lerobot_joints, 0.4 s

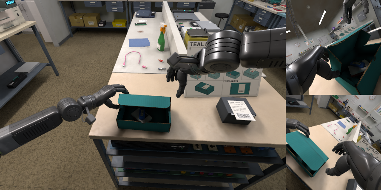R joints 131 37 -124 114 77 -44 71, 483 -90 228, 6 11 -99, 96 28 8, 68, tips 15 5 124, 21 88 126, 4 88 125, -13 89 122, -27 88 109. L joints 46 55 -61 105 76 -10 -3, 525 119 102, 39 -54 -74, -61 45 -65, 49, tips 15 -15 124, 21 -80 125, 4 -78 125, -12 -79 122, -27 -81 109. Torso joints 333. Base. Head 3 42. Camera 82 4 551, 73 4 -68, 5 -100 0
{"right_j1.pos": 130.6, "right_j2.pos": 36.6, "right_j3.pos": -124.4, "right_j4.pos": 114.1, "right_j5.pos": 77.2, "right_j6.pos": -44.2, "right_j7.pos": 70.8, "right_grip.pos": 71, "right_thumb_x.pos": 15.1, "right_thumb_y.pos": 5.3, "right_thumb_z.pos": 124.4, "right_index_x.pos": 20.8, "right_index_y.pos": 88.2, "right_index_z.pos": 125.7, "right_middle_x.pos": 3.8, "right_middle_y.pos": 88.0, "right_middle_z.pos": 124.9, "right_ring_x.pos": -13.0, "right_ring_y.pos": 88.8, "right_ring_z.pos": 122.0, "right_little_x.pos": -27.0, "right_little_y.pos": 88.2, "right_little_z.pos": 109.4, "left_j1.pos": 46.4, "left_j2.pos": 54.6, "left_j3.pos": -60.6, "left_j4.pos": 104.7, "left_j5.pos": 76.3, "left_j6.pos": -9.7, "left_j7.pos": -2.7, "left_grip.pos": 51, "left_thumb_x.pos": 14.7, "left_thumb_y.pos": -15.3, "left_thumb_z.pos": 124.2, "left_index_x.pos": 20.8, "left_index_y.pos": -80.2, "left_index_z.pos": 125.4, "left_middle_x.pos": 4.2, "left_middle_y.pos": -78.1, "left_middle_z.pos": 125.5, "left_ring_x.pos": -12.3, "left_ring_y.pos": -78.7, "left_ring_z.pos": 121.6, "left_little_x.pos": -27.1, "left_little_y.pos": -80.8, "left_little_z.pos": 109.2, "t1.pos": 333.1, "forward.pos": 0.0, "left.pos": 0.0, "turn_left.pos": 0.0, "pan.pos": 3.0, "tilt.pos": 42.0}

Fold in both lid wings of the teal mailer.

{"right_j1.pos": 126.0, "right_j2.pos": 14.5, "right_j3.pos": -118.8, "right_j4.pos": 95.6, "right_j5.pos": 97.4, "right_j6.pos": -55.5, "right_j7.pos": 66.4, "right_grip.pos": 71, "right_thumb_x.pos": 15.2, "right_thumb_y.pos": 5.3, "right_thumb_z.pos": 124.4, "right_index_x.pos": 20.8, "right_index_y.pos": 88.4, "right_index_z.pos": 125.7, "right_middle_x.pos": 3.8, "right_middle_y.pos": 87.6, "right_middle_z.pos": 124.9, "right_ring_x.pos": -13.0, "right_ring_y.pos": 88.9, "right_ring_z.pos": 122.0, "right_little_x.pos": -27.3, "right_little_y.pos": 89.9, "right_little_z.pos": 108.9, "left_j1.pos": 46.3, "left_j2.pos": 54.5, "left_j3.pos": -60.8, "left_j4.pos": 104.5, "left_j5.pos": 76.2, "left_j6.pos": -9.9, "left_j7.pos": -2.8, "left_grip.pos": 35, "left_thumb_x.pos": 14.5, "left_thumb_y.pos": -15.9, "left_thumb_z.pos": 124.0, "left_index_x.pos": 20.4, "left_index_y.pos": -70.7, "left_index_z.pos": 124.4, "left_middle_x.pos": 4.2, "left_middle_y.pos": -78.7, "left_middle_z.pos": 125.3, "left_ring_x.pos": -12.3, "left_ring_y.pos": -78.8, "left_ring_z.pos": 122.0, "left_little_x.pos": -26.9, "left_little_y.pos": -80.3, "left_little_z.pos": 109.1, "t1.pos": 332.9, "forward.pos": 0.0, "left.pos": 0.1, "turn_left.pos": 0.0, "pan.pos": 3.0, "tilt.pos": 42.0}
